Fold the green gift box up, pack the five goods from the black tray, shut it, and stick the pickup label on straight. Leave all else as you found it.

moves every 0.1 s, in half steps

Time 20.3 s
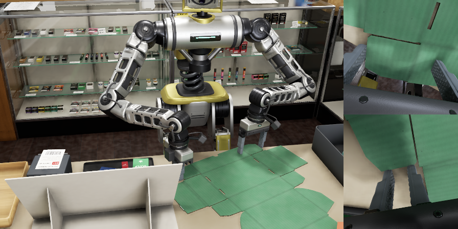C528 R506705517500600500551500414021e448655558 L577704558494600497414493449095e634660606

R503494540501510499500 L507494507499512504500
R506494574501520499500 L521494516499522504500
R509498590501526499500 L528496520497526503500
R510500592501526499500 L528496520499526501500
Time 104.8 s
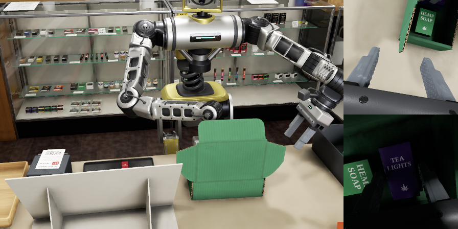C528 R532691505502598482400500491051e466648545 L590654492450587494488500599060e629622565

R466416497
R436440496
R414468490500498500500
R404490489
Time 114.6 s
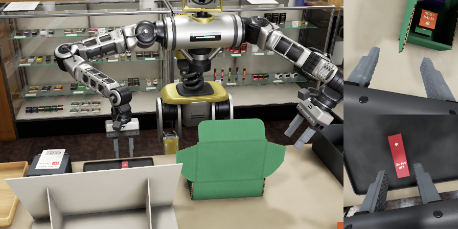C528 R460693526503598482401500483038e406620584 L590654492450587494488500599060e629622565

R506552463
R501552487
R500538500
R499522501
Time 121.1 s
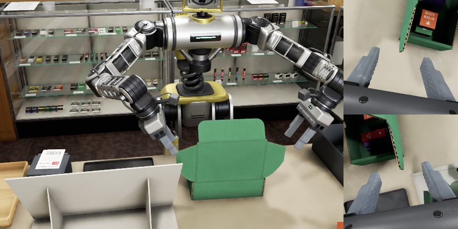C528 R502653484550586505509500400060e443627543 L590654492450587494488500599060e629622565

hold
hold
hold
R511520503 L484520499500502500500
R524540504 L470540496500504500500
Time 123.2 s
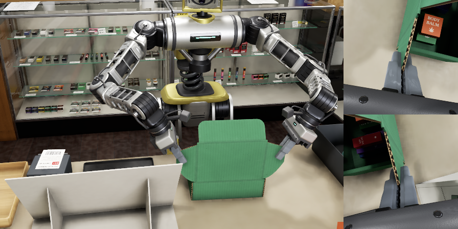C528 R510667486550587501503500400003e444634545 L581667492450587494487500599002e625629565

R501498513499534499500 L499500513500466500500
R501500513500536500500 L496500513500464500500
R503498511501536499500e475500517 L494500511501464501500
R504498510501536499500 L494498511501464501500
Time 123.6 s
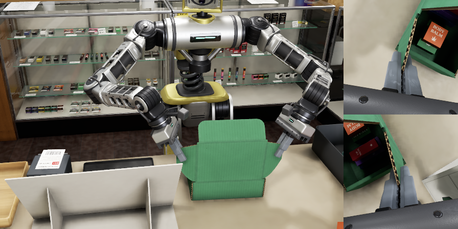C528 R510667489549586487476499403003e438636549 L580667494454586480462500592002e632631571

R506500511501536499500 L494498511501464501500
R506500511500536500500 L493500510501464501500
R506500511500536500500 L492500509500464500500
R507500510500536500500 L492500509500464500500
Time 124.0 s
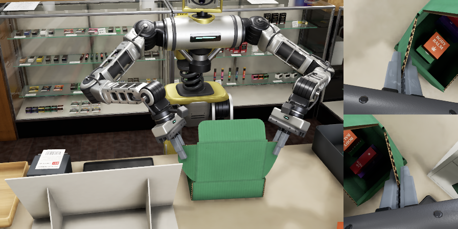C528 R511667491544586474450499413003e435637552 L579667496461586468438500578002e636632575

R507500510500536500500 L492500509501464501500
R509500508500536500500 L492500509501464501500
R510500510500534500500 L492500509500464500500
R509500511499534499500 L490502510497464500500
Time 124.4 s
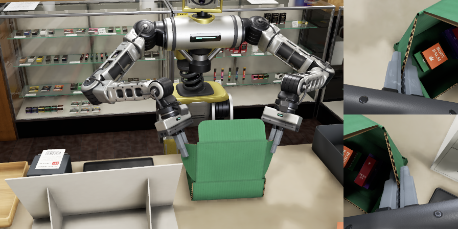C528 R513667493535586463428499430003e436639553 L577667498471586458419500558002e637634577

R510502513496536499500 L489502511496464501500
R510502513493536499500 L489502511494464500500
R510502510493536499500 L487504510493466501500
R510504510494536497500 L489504509494466503500
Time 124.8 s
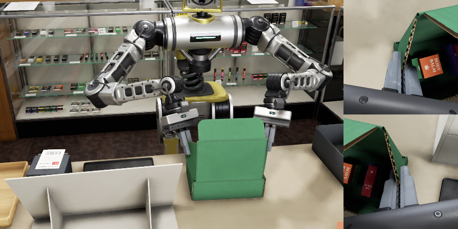C528 R515667496524584451412497453003e439642553 L575667500484584448406502533002e635637577

R510504510494534497500 L489504509494464503500e483512492
R511502508493534496500 L489504509494464503500e482512490
R511504508493536496500 L487504507493466504500
R511504508493536496500 L487504507493466504500
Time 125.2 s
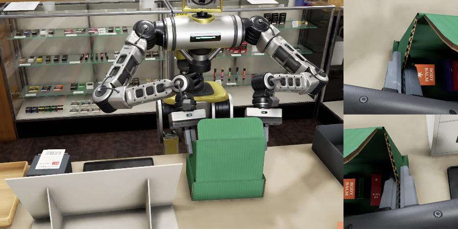C528 R517668498512580442402498478003e446647552 L572668502497580441400501507002e631640575

R511502506493534496500 L487504504493464504500
R511504506492532494500 L489504506490466504500
R507512513480520494500 L493512513480480503500
R500520520469506497500 L497520520469494500500
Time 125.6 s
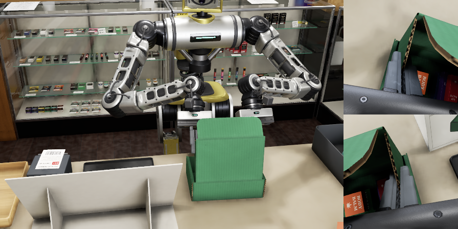C528 R519669500501574432400502501003e452652552 L570669504509574433401498484002e626645574

R499522524465500499500e473520533 L499524524465500499500
R497524523466500497500e476518530 L499524521466500497500
R499524518466500497500e480520531 L499526518466500497500
R499526518466500497500e487522533 L500526517466500497500
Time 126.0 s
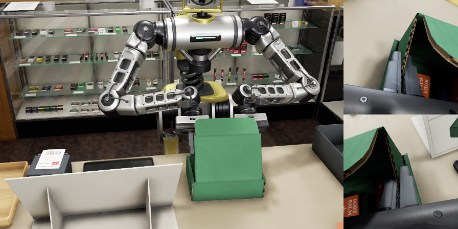C528 R519674504502551414400504500003e446656560 L569674508511551415401495485002e629652584

R499526516466500497500e492520531 L500528517466500497500
R499526516467500499500e494520528 L500526514469500497500
R499516510482500499500 L500518508482500499500
hold
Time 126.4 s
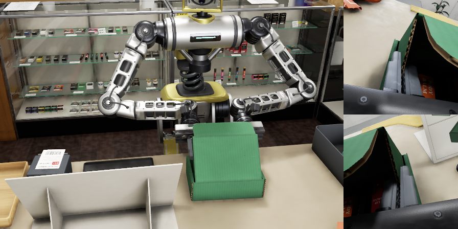C528 R518679507503530405400505498003e445660565 L569679511511530405401494486002e629657591

hold
hold
L500502500503500500518
hold
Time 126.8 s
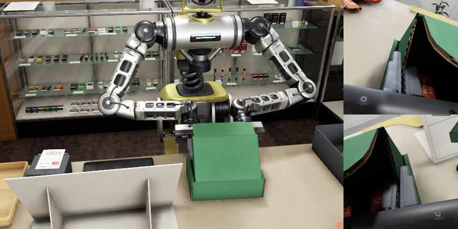C528 R518679507503530405400505498003e445660565 L569679511511530405401494486007e629657591

hold
L501500499
L501492521
L503478559501500499500e518494518
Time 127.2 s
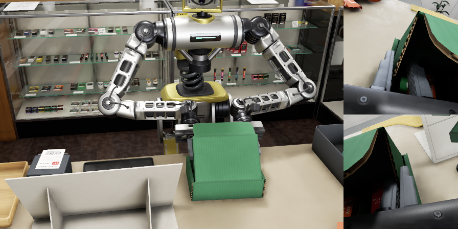C528 R518679507503530405400506499003e445660565 L569678513511531406401494486020e630657592

L511476568506508494500
L527484538513518490500
L538490513518526487500
L542488503523528486500
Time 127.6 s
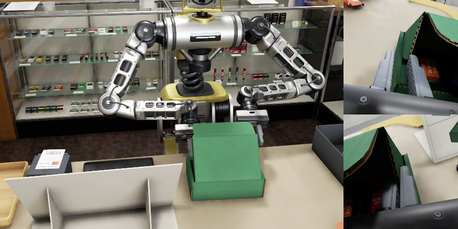C528 R518679507503530405400506499003e445660565 L574674523502539408400501498020e641649597

L537480500523528486500
L525470494521528487500
L516460490521528487500
L508454486523528486500
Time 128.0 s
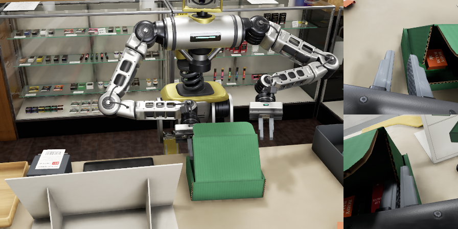C528 R518679507503530405400506499003e445660565 L580668522488554417403510520020e651632600

L506452486523528486500
L506452486521528487500
L501454487521528487500
L497456489523528486500
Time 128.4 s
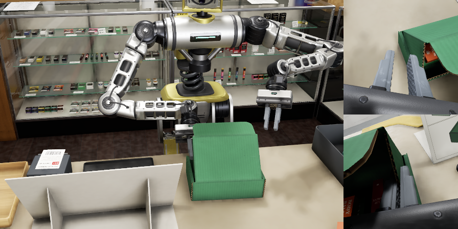C528 R518679507503530405400505499003e445660565 L581657519478568430411514542020e654620597

L490464493523528486500e490460465
L483476497523528486500e486470460
L476488499523528486500e480478455
L470496499521528487500
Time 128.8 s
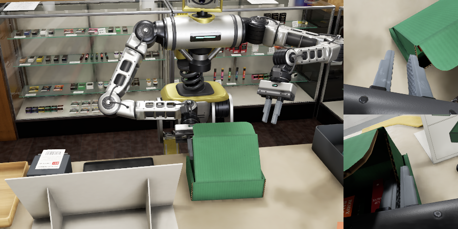C528 R518679507503530405400505499003e445660565 L578651518473581449424514563020e651613588

L467498501521528487500
L467496501523528486500
L466496500523526486500
L466498500521526487500
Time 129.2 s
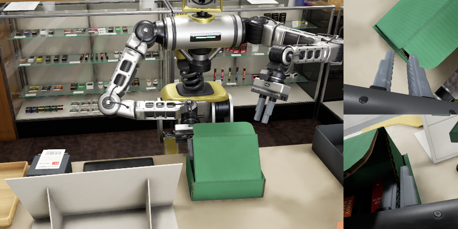C528 R518679507503530405400505499003e445660565 L571651518473591469440509580020e643610577

L467502501521528487500
L469504500520528486500
L466506497520528486540
L466508497521528487540
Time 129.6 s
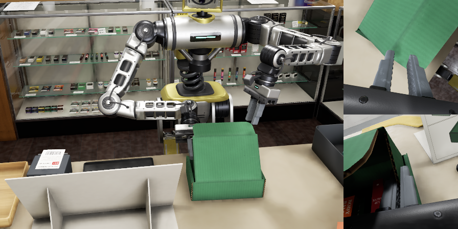C528 R518679507503530405400505499003e445660565 L563651517478597490459501591022e633608566

L465510499521526487540
L465512499520526486540
L466512494521528484533
L466512492520528486500
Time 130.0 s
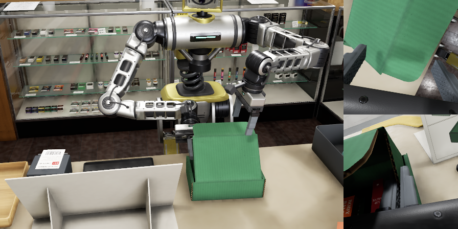C528 R518679507503530405400505499003e445660565 L556654517488599510479488597095e618607556

L465526485518524487500
L466550475516520490500
R500502500501500499518 L473550476510514493500
hold
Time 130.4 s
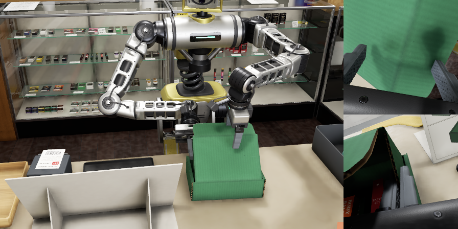C528 R518679507503530405400505499004e445660565 L549662512498597523493477597095e601610550

L499506496
R500500500500500500500
R496492521
R489478559503500500500
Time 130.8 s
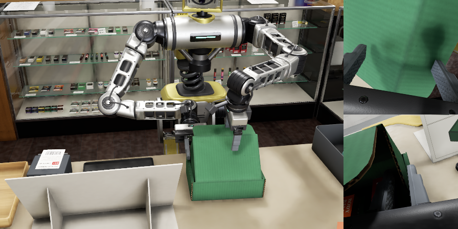C528 R518678509503531405400506499021e444660566 L549662512499597523493477597095e601610550

R470476564511496497500
R446484531521492493500e428460513
R442492493530490493500
R457494466534488491500
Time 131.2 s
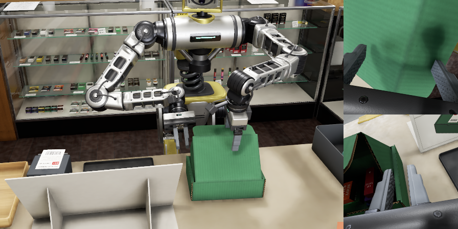C528 R509675516509544411401510494021e432653569 L549663512499597523493477597095e601610550

R473494451535488490480
R484496439534488491500
R490498434534486491500 L500508503500500500496
R493498434534486489500 L499520510499500501500e511504503
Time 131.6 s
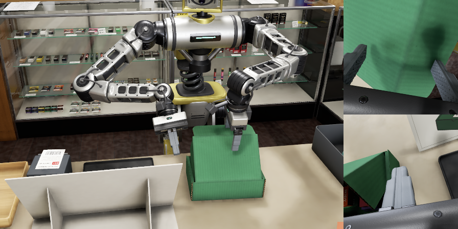C528 R505674504521565427402518488000e424641565 L549663512498597523493477597091e601611550

R503498438534488489500 L500530514497500500500
R521504442535488490500 L499532516
R541510445535488490500 L500534514497500500500
R551512446535488490500 L499534516497500500500
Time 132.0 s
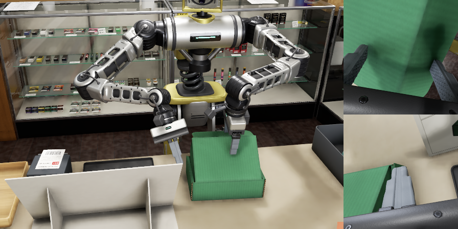C528 R509675490532579448405529486000e430636556 L548669516498598521493479597091e604613551

R555512450534488491500e566492442 L500526511
R555514453534488491500
R561522462533488490500
R573538477530488490500
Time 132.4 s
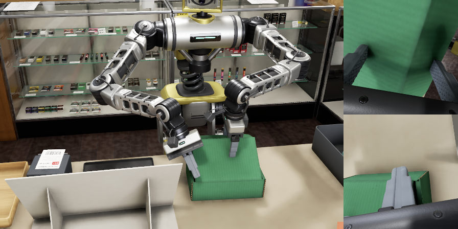C528 R522678480542587474409539486000e447636544 L548673517499598521493479598091e605615552

R582552494528490491500
R586560504527492493500
R571554517518494496500
R544538530
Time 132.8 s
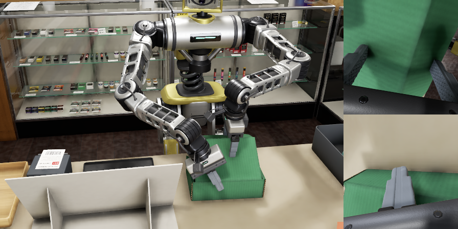C528 R540690481548588494412547488000e467639540 L548673517498598521493479598091e605615552

R518522527500500500500 L500506497492500500492
R504510513500500500500 L500512494480500500500
L501514490473500499485
L501514482469500497500
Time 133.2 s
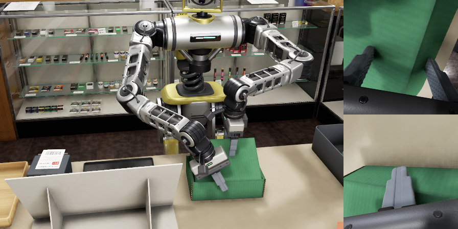C528 R542692484548588494412547488000e467641541 L548674516499600509493491599073e608615553

L501514479466500497486
L501516479463498497500e521494507
L501520487463498497500e517496506
L501526496460500497500
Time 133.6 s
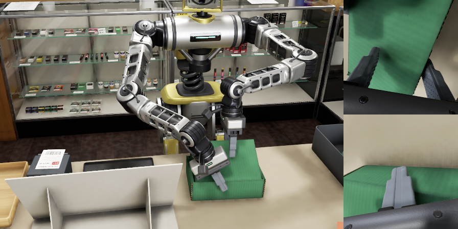C528 R542692484548588494412547488000e467640541 L548678514502599483492517598060e612615554

L500530503465500499500
L499526504473500499500
L499518501482500499503
hold
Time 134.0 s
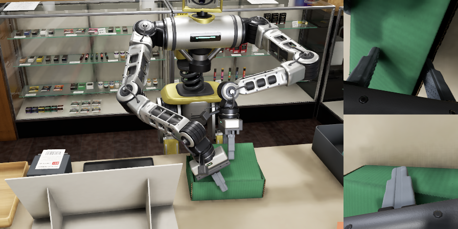C528 R542692484548588494412547488000e467641541 L548683515503593464493536593063e614617555

hold
L501502499500500500497
hold
hold
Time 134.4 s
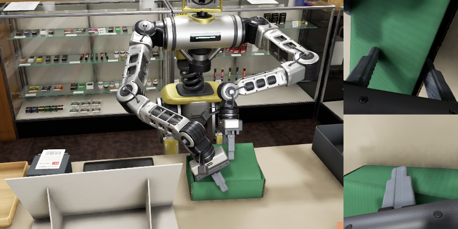C528 R542692485548588494412547488000e467641541 L548683515503593463493537593061e615617555

hold
hold
R479464490 L500504511511500500517
R455430483499498501500 L499504521524500501525
R432426494493492507500 L499504521533498501500
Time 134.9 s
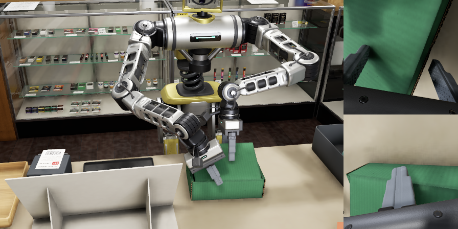C528 R536683482547588493412546486000e464638540 L548683517502596473493527596087e614618555

R419444513490484513536e426468506 L497504523535500501500
R411456524486480517500 L499518521534500503500
R407464534484476518500 L499530518528500503500
R404472540483474520500 L500528511518500501500
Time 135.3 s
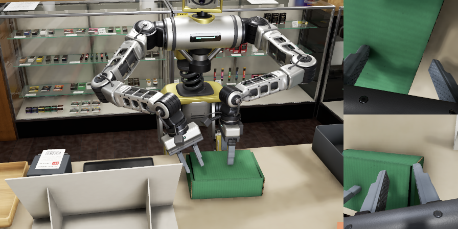C528 R516673488537592490411532467036e446632543 L548687521500600495492505600087e612620555

R405478544483476520500 L500520506
R408488550483476520500 L500512503
R411498555484476518500
R412506560484476518500
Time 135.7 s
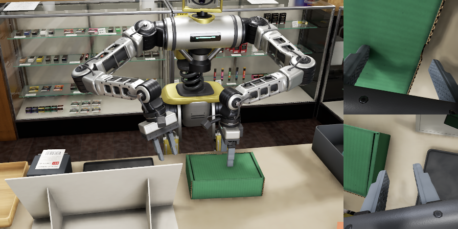C528 R496671500526595482415513449036e428628553 L548688521500600495492505600086e612621555

R412508560484476518500
R414508561484476518500
R414506561484476518500
R415506560484476518500
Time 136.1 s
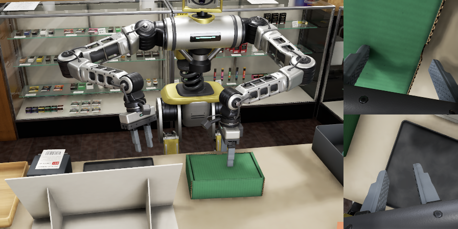C528 R476673513516595474426494433036e412621570 L548688521500600495492505600086e612621555

R415506560484478518500
R415506560484478518500
R415506560484478518500
R415506557484476518500
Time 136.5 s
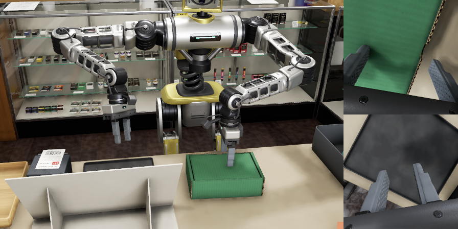C528 R457674526509593464440476424036e403607591 L548688521500600495492505600086e612621555

R412506554484476518500
R410506548484478518500e506422590
R407504545486480517500e514430588
R410504548484480516500
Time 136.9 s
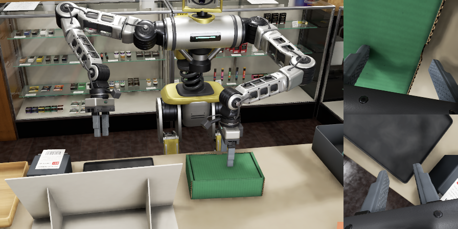C528 R437675536504588454458459419036e403589611 L548688521500600495492505600086e612621555

R415506557484478518500
R421508554483476520500
R421510543483476520500
R412516523483476517500
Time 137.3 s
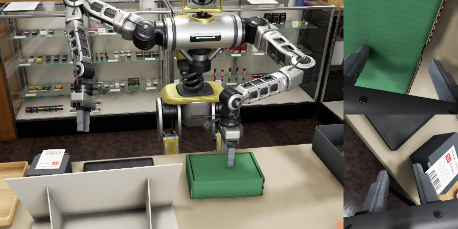C528 R419677547501582442480444420036e408579625 L548688521500600495492505600086e612621555

R404520503483478517500
R400520493484478518500
R407518492486478517500
R443512494492488511500
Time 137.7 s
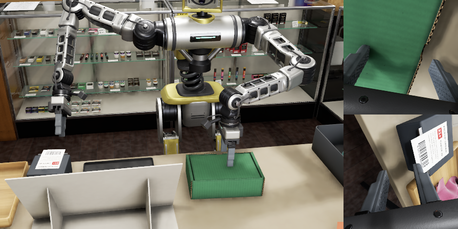C528 R398681546501575434501434425036e407584627 L548688521500600495492505600086e612621555

R482504496
hold
R500500500500500500500
hold
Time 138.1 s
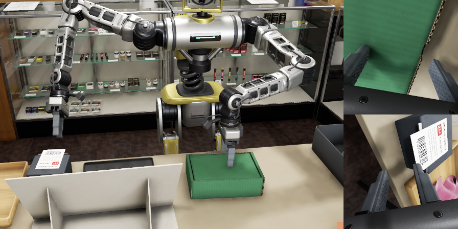C528 R398681545501574433501433426036e407585627 L548688521500600495492505600086e612621555

hold
R500508483489498500500
R499518467479496499500
R499522462476496499500
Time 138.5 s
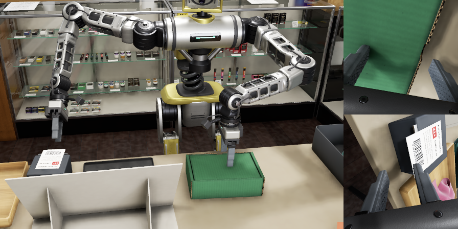C528 R397684541503567426502426433036e406593630 L548688521500600495492505600086e612621555

R501520462477496500500
R504514450480496500500
R503506443489498500490
R501496456494500500500
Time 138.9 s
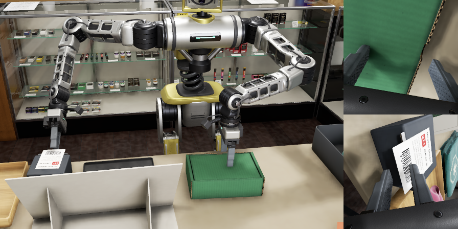C528 R398686530505558418504418443026e405607630 L548688521500600495492505600086e612621555

R501492476499502501486
R499490490500502500500
R500490494
hold
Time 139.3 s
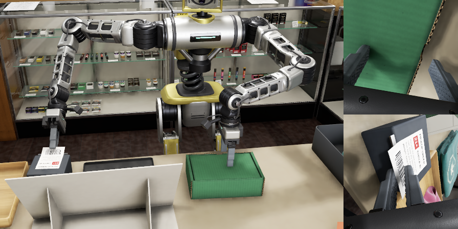C528 R398684528504557418503418443013e404607628 L548688521500600495492505600086e612621555

hold
hold
R500500500500500500488
hold
hold
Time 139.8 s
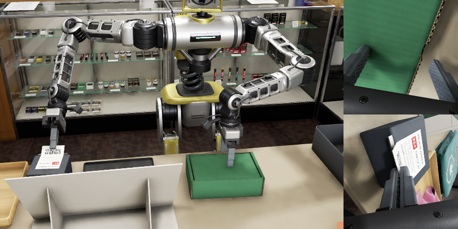C528 R398683528504556418503417444000e404607628 L548688521500600495492505600086e612621555

hold
hold
hold
R500498500
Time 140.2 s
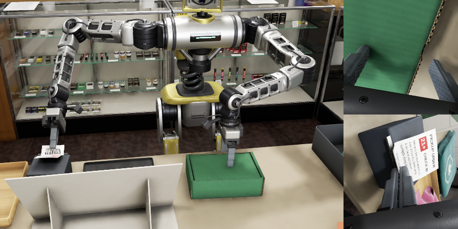C528 R398683528504556417503417444000e404608629 L548688521500600495492505600086e612621555

R500488497
R499472490508500500500
R500460486513500501500
R503450480
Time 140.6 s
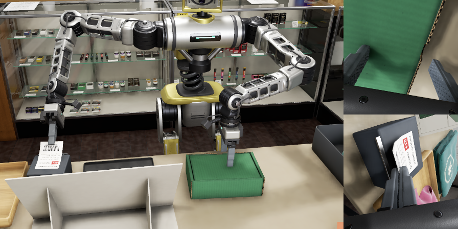C528 R398678526504561421503421439000e404598624 L548688521500600495492505600086e612621555

R507440479
R518428484496500499500
R540424491490498499500
R571452491492498500500
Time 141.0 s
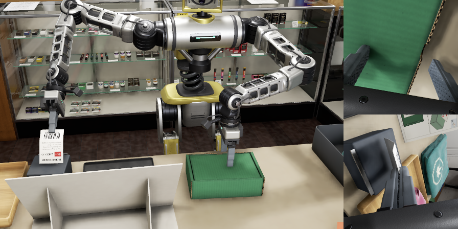C528 R403663523505559419503419441000e406587625 L548688521500600495492505600086e612621555

R598486487
R609502484
R610504486e489564497
R607504480
